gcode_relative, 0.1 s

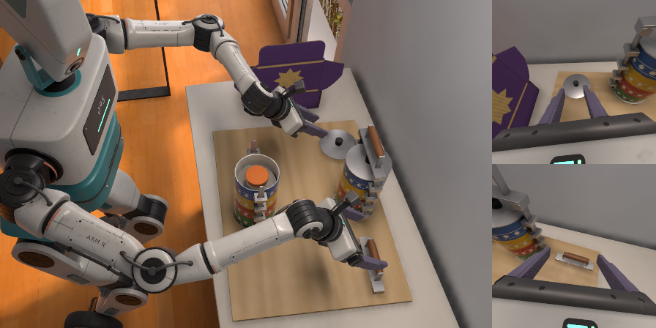R 781 -168 141, 65 26 -71, 37 -93 0, 118. L 661 178 126, 65 32 -69, 43 -90 -2, 46. Base. Camera 529 -725 1176, -4 58 -81, 99 10 2

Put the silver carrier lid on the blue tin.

T1 G91 G1 X1.1 Y-1.6 Z-11.5 A0.3 B0.1 C-1.8 S117.8
T2 G91 G1 X13.7 Y4.7 Z-13.5 A0.4 B-0.3 C3.3 S46.3
